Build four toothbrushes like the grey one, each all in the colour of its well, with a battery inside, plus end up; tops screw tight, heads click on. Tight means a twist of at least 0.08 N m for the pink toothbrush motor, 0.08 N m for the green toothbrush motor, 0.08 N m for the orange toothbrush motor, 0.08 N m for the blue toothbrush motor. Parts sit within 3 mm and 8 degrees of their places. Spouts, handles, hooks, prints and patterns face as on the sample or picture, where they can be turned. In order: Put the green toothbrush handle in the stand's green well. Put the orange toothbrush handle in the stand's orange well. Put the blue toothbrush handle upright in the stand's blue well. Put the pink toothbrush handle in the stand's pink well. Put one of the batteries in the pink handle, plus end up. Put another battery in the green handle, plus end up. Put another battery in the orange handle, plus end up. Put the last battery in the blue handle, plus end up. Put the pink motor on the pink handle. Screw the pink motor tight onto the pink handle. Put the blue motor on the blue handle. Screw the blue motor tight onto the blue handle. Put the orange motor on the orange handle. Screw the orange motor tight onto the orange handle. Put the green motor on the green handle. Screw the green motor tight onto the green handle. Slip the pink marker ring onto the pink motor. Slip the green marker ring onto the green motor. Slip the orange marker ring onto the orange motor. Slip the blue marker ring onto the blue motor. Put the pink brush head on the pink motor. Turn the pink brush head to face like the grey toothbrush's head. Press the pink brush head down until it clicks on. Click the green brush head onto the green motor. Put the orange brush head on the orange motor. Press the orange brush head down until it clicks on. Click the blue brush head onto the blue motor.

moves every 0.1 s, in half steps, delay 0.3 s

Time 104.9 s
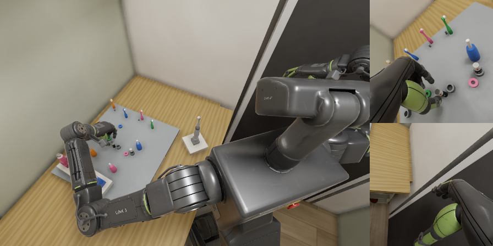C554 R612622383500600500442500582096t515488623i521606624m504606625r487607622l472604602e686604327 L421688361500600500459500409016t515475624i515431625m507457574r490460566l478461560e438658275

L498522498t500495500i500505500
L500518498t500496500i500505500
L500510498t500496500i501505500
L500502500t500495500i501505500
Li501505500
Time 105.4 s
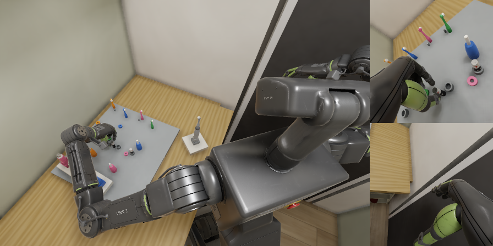C554 R612622383500600500442500582096t515488623i521606624m504606625r487607622l472604602e686604327 L421692360501600501459501409006t515468624i515438626m507457574r490460566l478461560e439660274

Lt500498499i500503499
Lt500494497i500507497m500500499r500500499l501500499
L500500500t501490496i502510496m500500497r500500497l501500497
Lt501488496i502511496
Lm500500497r500500497l501500497
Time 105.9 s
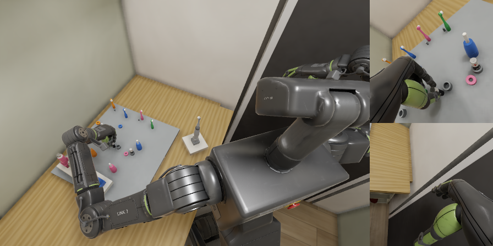C554 R612622383500600500442500582096t515488623i521606624m504606625r487607622l472604602e686604327 L421693360501600501459501409002t515466624i516442626m507457574r490460566l478461560e439660274

Lm500500497r500500497l501499497
Lm500500497
L500494500t501495499i500505499m500500497r500500497l500500498
L500470498t501496499i500504499m500500497l500499498
L499442496500496500500r500499498
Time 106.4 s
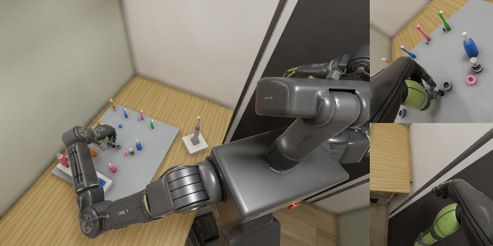C554 R612622383500600500442500582096t515488623i521606624m504606625r487607622l472604602e686604327 L421694360501600501459501409000t515465624i516443625m507457569r490460561l479460555e439660274

L493422481502492500500m500499499
L488414462502490500500
L479420438502490500500
L470430420502488500500t501494499i501506498r499499500l500500501
L464446405502488500500t501493498i501507497m500500499l500499500
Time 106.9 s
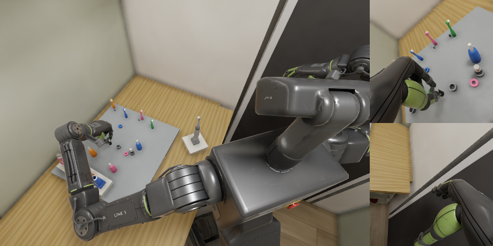C554 R612622384500600500442500582096t515488623i521606624m504606625r487607622l472604602e686604327 L419678356500600502464502407002t515465624i516442626m507456566r490459559l479459553e436655270

L460456396500488500500t501492498i501508497m500500498r500499499l500499499
L460466394500488500500t501490497i501508497r500499498
L463474403500488500500t501489497i501509497m500500498l500500498
L471494425500490500500i502510497m500500498r500499498
L481510452
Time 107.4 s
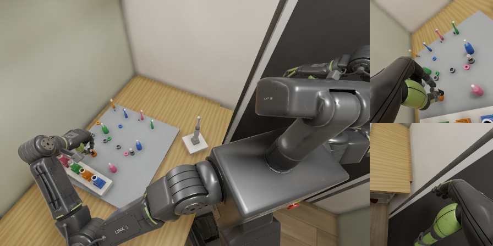C554 R612622383500600500442500582096t515488623i521606624m504606625r487607622l472604602e686604327 L409664331499600505474504403001t515465624i516443625m507455565r490458558l478458552e440655257

L491512478498498500500
Lt502493498i501507498
Lt501496499i500504499m500500501r500500501l501500501
Lm500500502r500501502
Li500505498m500500503l501501502
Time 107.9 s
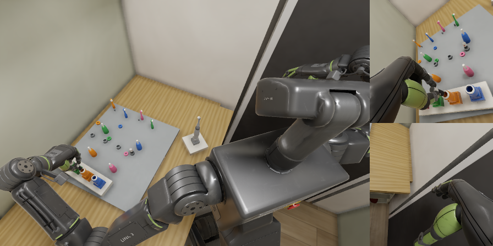C554 R612622383500600500442500582096t515488623i521606624m504606625r487607622l472604602e686604327 L405664319499600505479505402001t515465624i517442626m507455563r490457556l478459551e444657254

L500504502t501496499r500501502
L500508502
L502510502
L502510502
L502510502
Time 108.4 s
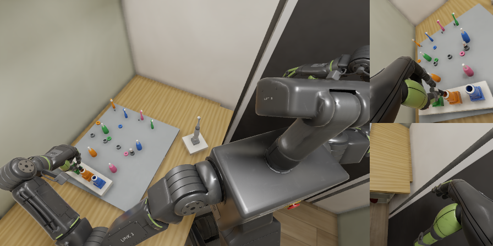C554 R612622383500600500442500582096t515488623i521606624m504606625r487607622l472604602e686604327 L404665320499600505479504402002t516465624i516442625m507455566r490458559l479460553e444658254

L500510500
L500510500
L500512502
L502512502
L502510500
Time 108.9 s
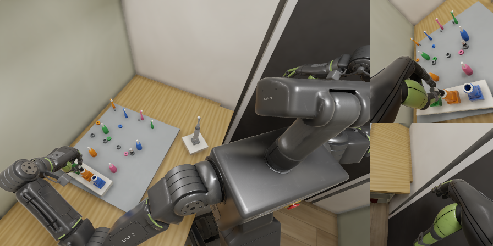C554 R612622383500600500442500582096t515488623i521606624m504606625r487607622l472604602e686604327 L405669320499600505479504402002t516465624i516442625m507455566r490459559l479460553e445659253

L500510500
L500510502
L500510502
L500510500
L502510500
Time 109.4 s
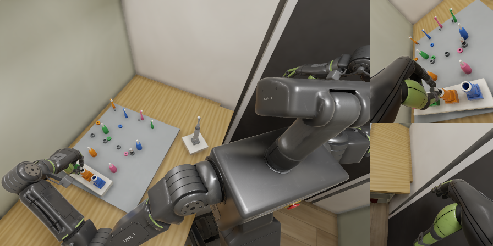C554 R612622383500600500442500582096t515488623i521606624m504606625r487607622l472604602e686604327 L405672320499600505479504402002t516465624i516442625m507455566r490459559l479460553e446660253

L502510502
L500510502
L500510500
L502506500
hold
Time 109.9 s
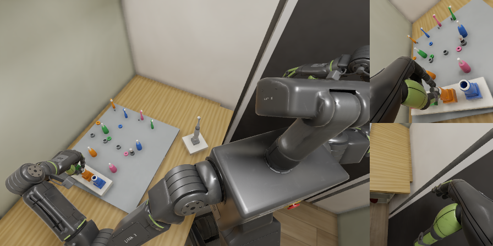C554 R612622383500600500442500582096t515488623i521606624m504606625r487607622l472604602e686604327 L405675320499600505479504402002t516465624i516442625m507455566r490459559l479460553e447662253

L500500502
hold
Lt500496499i501504499m500501501l500500501
Lt500498499i500502499m500500501
L500498500t500501500i500499500m500499500l500500499
Lt500503500i499497500m500499499l500500499
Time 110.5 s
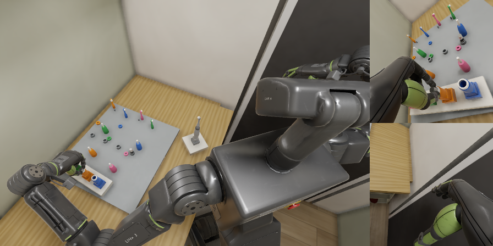C554 R612622383500600500442500582096t515488623i521606624m504606625r487607622l472604602e686604327 L405676320499600505479504402002t516465624i516442625m507455566r490459559l479460553e448662253

L502498502t500504500i499495500
L503482505500498500500t500509500i499490500m500500502r500500502l500500502
L505458505500496500500t500507500i500492500r500501504l500501504
L523456520500492500500i500495500m500502505r500501505
L546476540498490500500m499502504r500501504l500500503
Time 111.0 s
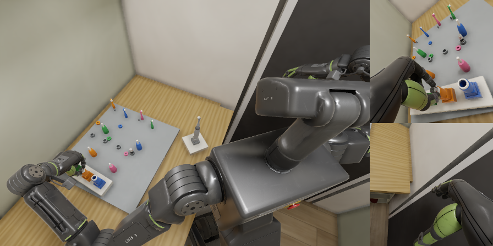C554 R612622383500600500442500582096t515488623i521606624m504606625r487607622l472604602e686604327 L405676320499600504480504402007t515469624i515438625m507455566r490459559l478460553e447662253

L569504560496486499500m499501504
L582526572498482500500r500500502l501500502
L589540577498480500500m500500502
L593546578498480498500m500500502
L589548575498482498500l500501501
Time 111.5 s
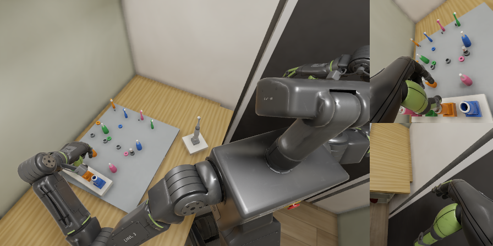C554 R612622383500600500442500582096t515488623i521606624m504606625r487607622l472604602e686604327 L416671329499600502489502401016t515475624i515432625m506457572r490460565l478460558e448664254

L584548570498482498500e517532531
L566546555500486498500l500500501
L543542537500490500500
L523528520500494500500
L507510507
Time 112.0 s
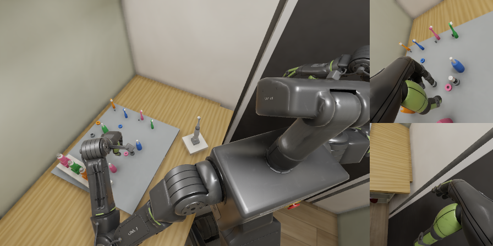C554 R612622383500600500442500582096t515488623i521606624m504606625r487607622l472604602e686604327 L440683349500600500506500400016t515475624i515431625m506457574r490460566l479461559e453671261

L500502500
hold
hold
hold
hold
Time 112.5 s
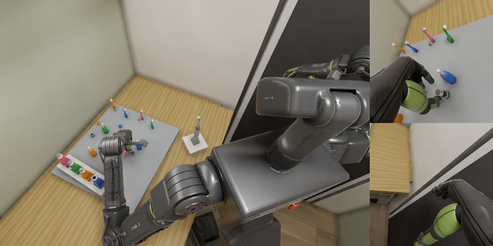C554 R612622383500600500442500582096t515488623i521606624m504606625r487607622l472604602e686604327 L444688352500600500510500400016t515475624i515431625m506457574r490460566l479461560e455673262

L496500499
hold
L498500500
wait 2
L500510500t500495500i500504500
L502522498500498498500
L502524498t500495500i500504500
L500520500t500496500i500504500
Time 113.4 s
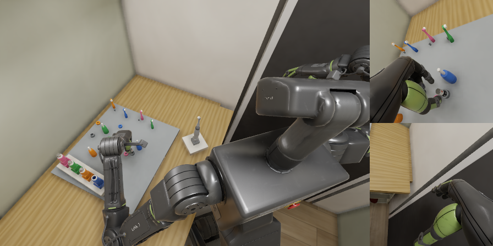C554 R612622383500600500442500582096t515488623i521606624m504606625r487607622l472604602e686604327 L444688352500600500510500400016t515475624i515431625m506457574r490460566l479461560e455674261

L500512500502500500500t500496500i500504500
Lt499496500i500505500
Lt499496500i500505500
Lt500496500i501505500
Lt500495500i500505500
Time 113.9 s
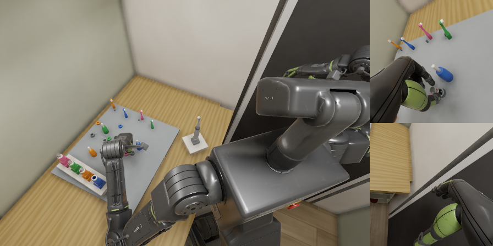C554 R612622383500600500442500582096t515488623i521606624m504606625r487607622l472604602e686604327 L444694352501600501511501401006t516468624i516438625m506457574r490460566l479461560e458675259

Lt501497499i501503499
Lt501493497i501507497m500500498r500500498l500500498
Lt501488495i502511495m500500497r500500497l501500497
hold
Lm500500497r500500497l501499497
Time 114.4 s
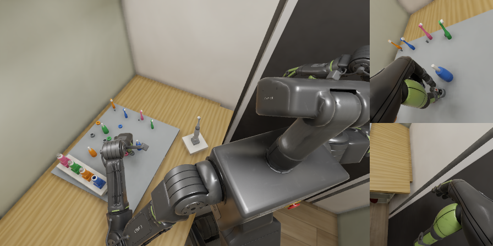C554 R612622383500600500442500582096t515488623i521606624m504606625r487607622l472604602e686604327 L444693352501600501511501401001t515465625i516441626m506457574r490460566l479461559e458675259

L500494500m500500497r500500497
L500470500500502500500t501490497m500500497l500500498
L496444497500504500500m500500497r500500497l500500498
L485426481500508500500
L470420459498514500500m500500497r499500497l500499498
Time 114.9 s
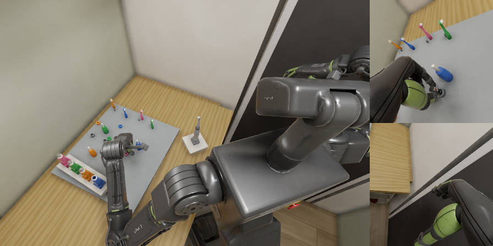C554 R612622383500600500442500582096t515488623i521606624m504606625r487607622l472604602e686604327 L444691352501600501510501401000t515464624i516442625m506456569r491460561l479460555e457674260

L456428432498518500500e481472477
L445440414500518500500t502489497m500500497r500499498l500499498
L438450405500520500500
L436454405498520500500
L438460405498520500500m500499498r499499499l500499499e491462456
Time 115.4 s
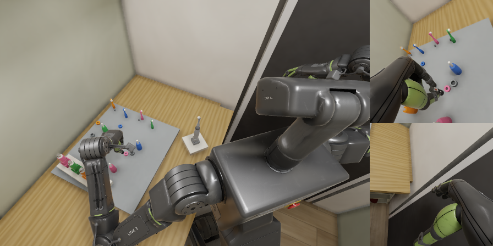C554 R612622383500600500442500582096t515488623i521606624m504606625r487607622l472604602e686604327 L435672338500600501498501400000t515464624i516442625m506456565r490460558l478459552e451667256

L443468412498518500500e491448444
L456488434498514500500e497462457
L470504459498508500500r500498499e502478474
L485508481e504490485
L495504495e501494492
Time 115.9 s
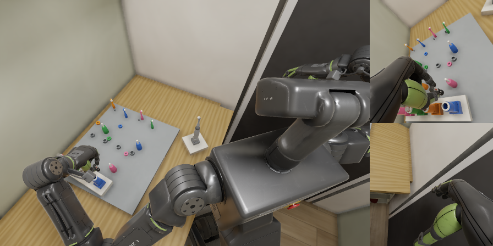C554 R612622383500600500442500582096t515488623i521606624m504606625r487607622l472604602e686604327 L420663315500600501481501402001t515464624i516442625m506455563r490458556l478458551e450658245

hold
hold
hold
hold
L502498502
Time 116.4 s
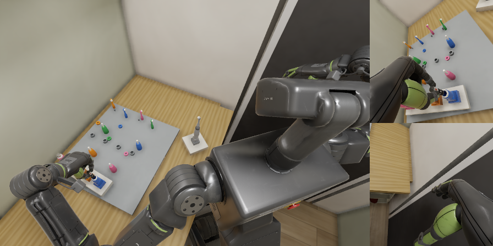C554 R612622383500600500442500582096t515488623i521606624m504606625r487607622l472604602e686604327 L418665312500600500480500402001t515464624i516442625m506455563r490457555l478458551e450657243

L501498504
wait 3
L500502500
L502506500502500502500
L502510500
L502510498
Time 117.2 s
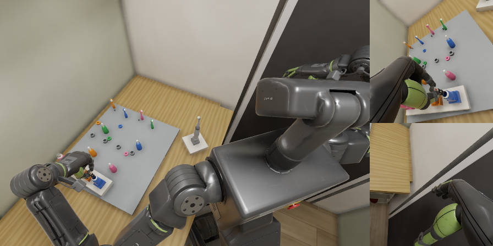C554 R612622383500600500442500582096t515488623i521606624m504606625r487607622l472604602e686604327 L418665313500600500480500402001t515464624i516442625m506455563r490457555l478458551e450657243

L500510500
L500510502
L500510502
L500512500
L500512500
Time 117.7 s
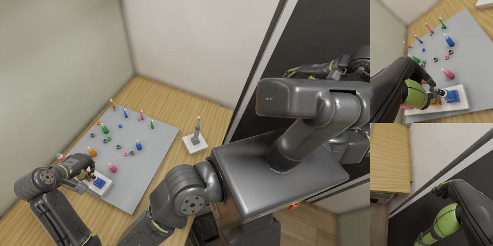C554 R612622383500600500442500582096t515488623i521606624m504606625r487607622l472604602e686604327 L418668312499600501480501402001t515464624i516442625m506455563r490457555l478458551e452659242

L500510502
L500510502
L502510502
L502510502
L500510502
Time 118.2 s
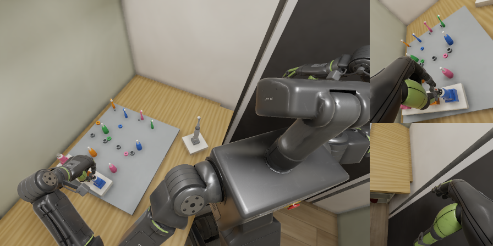C554 R612622383500600500442500582096t515488623i521606624m504606625r487607622l472604602e686604327 L418671312499600501480501402001t515464624i516442625m506455563r490457555l478458551e454660242

L500510502
L500510502
L500510502
L500510500
L500510500
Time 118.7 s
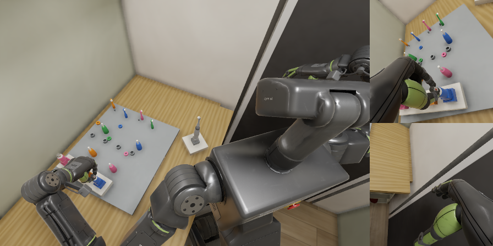C554 R612622383500600500442500582096t515488623i521606624m504606625r487607622l472604602e686604327 L419674312499600501480501402001t515464624i516442625m506455563r490457555l478458551e455661241

hold
hold
L500500502
hold
hold
hold
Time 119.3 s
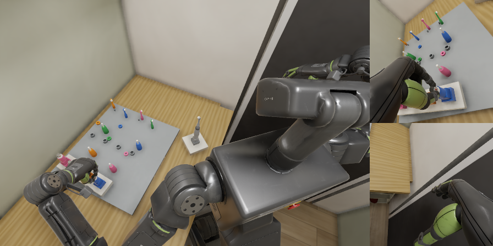C554 R612622383500600500442500582096t515488623i521606624m504606625r487607622l472604602e686604327 L419676312499600501480501402001t515464624i516442625m506455563r490457555l478458551e456662241

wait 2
L500498502t501494498i501505499
Lt500499500i500501500
L500498502t500502500i500498500
L500494502t500504500i499497499
L500480502t500504500i499496500
L500466502i500497500
L500474502t500503500i500498500m500501505r500502504l501502503
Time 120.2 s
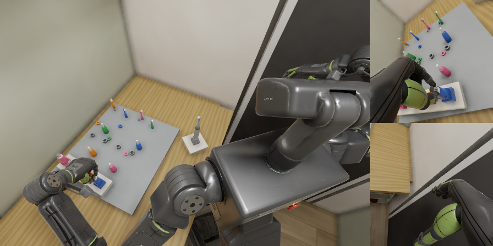C554 R612622383500600500442500582096t515488623i521606624m504606625r487607622l472604602e686604327 L418675312499600501480501402004t515466624i516440625m506455563r490457555l478458551e455662241

Li500499500l500501503
Lt500502500m500501508r500502507l501502505
Li499499500r500500504l500501503
Lm500502503r500500503
Lt500505501i500493502m500502505r500500502l500500502
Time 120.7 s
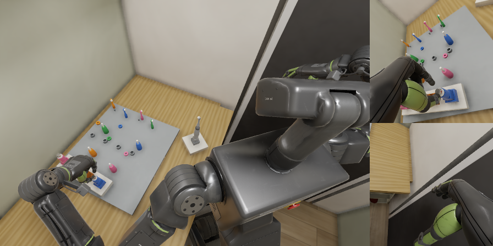C554 R612622383500600500442500582096t515488623i521606624m504606625r487607622l472604602e686604327 L418671312499600501480501402009t515471624i516436625m506457568r490459560l478459554e453660242

Lt500517502i501482503m499499521r500501503
Lt500531501i504470501m498478544r500500502
Lt500535498i506468498m498449549r500500502l500500501
Lt500526497i506477497m499445532l500500501
Li505488497m502456510
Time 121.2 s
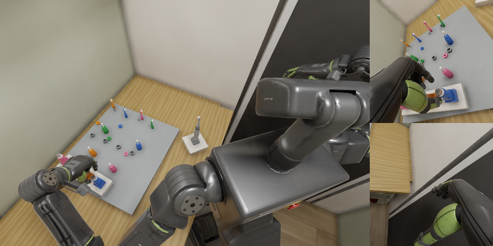C554 R612622383500600500442500582096t515488623i521606624m504606625r487607622l472604602e686604327 L418671312499600501480501402035t515487627i516418628m505456594r490460565l478460558e453660242

Li503496499m502478500l501500501
hold
hold
L510504524500484500500t500488502i500511501m500511500l500501501
L521514548500464500500t500483502i500512501
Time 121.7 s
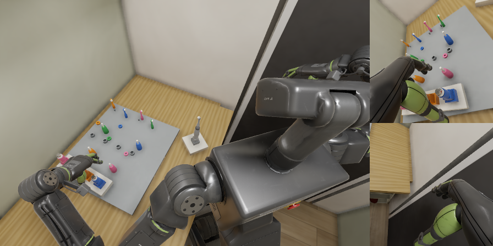C554 R612622383500600500442500582096t515488623i521606624m504606625r487607622l472604602e686604327 L418671312499600501480501402096t515512623i523395625m506395626r490459566l479460559e454660242

L532524568498446500500t500484501i500512500m500511500
L534530576498436500500t500490500i500510500m500511500
L528532565500442500500t500490500i500511500m500512500
L519532544502456500500t500487500i500512500m500512500
L509520520502476500500t500489500i500511500m500512500
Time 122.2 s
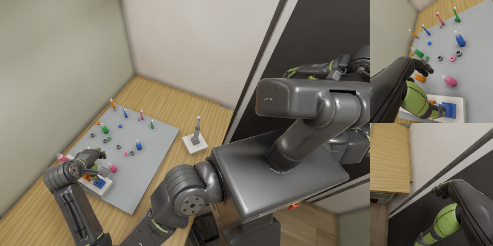C554 R612622383500600500442500582096t515488623i521606624m504606625r487607622l472604602e686604327 L424676325500600499516499401071t515494625i523410625m506408626r490459566l478461560e456664243

L503506507t500499500i501500500m500501500
Lt501495499i500503500m500504499r500500498l500499498
Lt500501500r500501500l501500500
Lt500496499i500505499m500505499r500500499l501500499
Lt500499500i500503500m500503500r500500501l500500501
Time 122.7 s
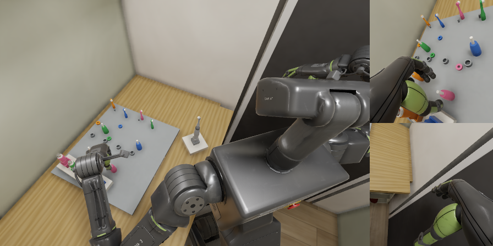C554 R612622383500600500442500582096t515488623i521606624m504606625r487607622l472604602e686604327 L427680331500600500536500407048t515484625i524421626m506421625r490459566l478461559e457666245

L500512500t500496499m500501500
L500540500t500497500i500504500m500504500
L500558500500500498500t500497500i500505500
L500560500t500497501i500505500m500504501
L500550500t500497500i500505500m500504500
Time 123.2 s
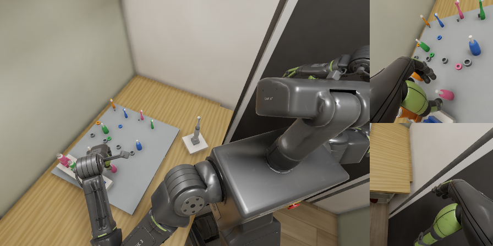C554 R612622383500600500442500582096t515488623i521606624m504606625r487607622l472604602e686604327 L427684331500600500536500407038t515479624i524426626m506426625r490460566l478461560e459668244

L500530500t500496500i500505500m500504500
L500512500t500496500i500505500m500505500
Lt500496500i500505500m500504500
Lt500496500i500505500m500504500
Lt500496500i500505500m500505500
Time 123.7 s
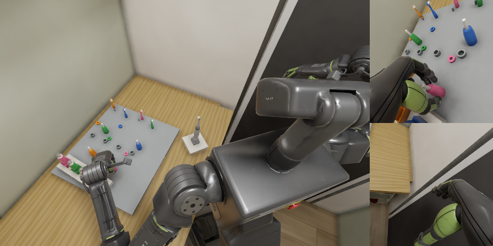C554 R612622383500600500442500582096t515488623i521606624m504606625r487607622l472604602e686604327 L427695330501600501536500407026t515474624i524434625m506433625r490460566l478461560e464671243

Lt500496500i500505500
Lt500496500i500506500m500505500
Lt500501500i500504500m500499500
Lt500493498i499503499m500503499l501500499
Lt501485495i499505497m500505497r500500497l501500497
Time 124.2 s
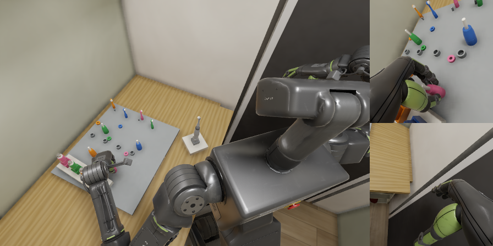C554 R612622383500600500442500582096t515488623i521606624m504606625r487607622l472604602e686604327 L427695330501600501536500407017t515471625i524441626m506438626r490460566l478461560e464671243

L500488502500498500500t501488497i499503498m500504498
L498462502500490500500t501488497i499505498m500505498r500500497
L491432503500476500500m500506498r500500497l501500498
L481410503500460500500i499506498l501499498
L465402505500448500500t501487496m500507497r500500497l501500498
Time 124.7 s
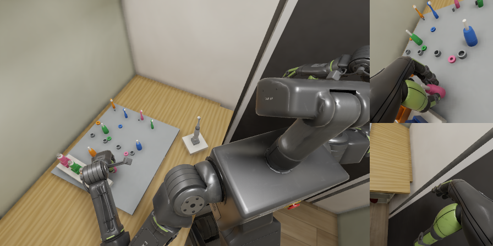C554 R612622383500600500442500582096t515488623i521606624m504606625r487607622l472604602e686604327 L427691330501600501539500408015t515469624i524441625m506438625r490460563l479461557e463670243

L440406507498442500500t502486496i498507498m500508497r500500497l500500498
L415420511498440500500t502485495i498508497l500500498
L397438512498436500500t502484495m499509496r500499497l500500498
L385452512498436500500l500499498
L380460513500436500500
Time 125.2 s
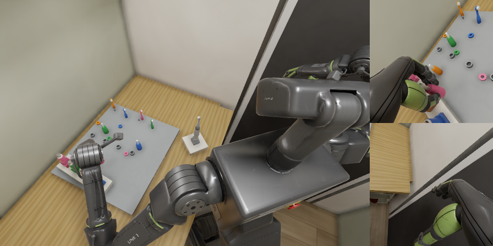C554 R613622383500600500442500582096t515488623i521606624m504606625r487607622l472604602e686604327 L415668332501600501576500435014t515469624i523441625m507438625r490460559l479460554e447662254

L383470512500438500500m500508497r499499499
L391486511500444502500
L412506508500452502500r499499499l500499499
L444528505500464502500
L477534504500480502500
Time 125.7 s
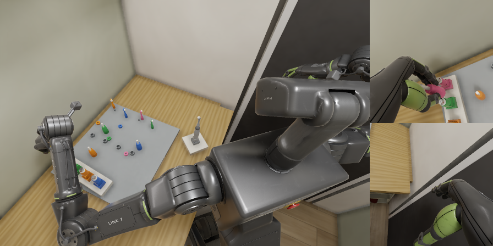C554 R612622383500600500442500582096t515488623i521606624m504606625r487607622l472604602e686604327 L384659335502600500599498487014t515469624i523442625m506438625r490458557l479459552e432643267

L493522503500492502500
hold
hold
hold
hold
